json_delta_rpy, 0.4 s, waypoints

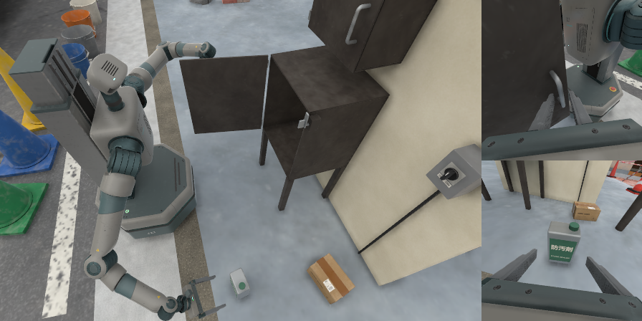R 349 -671 172, 80 19 -57, 23 -97 0, 126. L 380 243 635, -40 -72 -57, -88 48 1, 38. Camera 415 -891 1522, 11 58 -80, 98 -19 1

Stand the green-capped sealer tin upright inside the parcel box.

{"right": {"position": {"x": 0.0, "y": 0.0, "z": -0.1}, "rotation": {"roll": 0.1, "pitch": 0.0, "yaw": 0.0}}, "left": {"position": {"x": 23.4, "y": 41.6, "z": 33.4}, "rotation": {"roll": 0.0, "pitch": 0.0, "yaw": -0.5}, "grip": 0.39}}
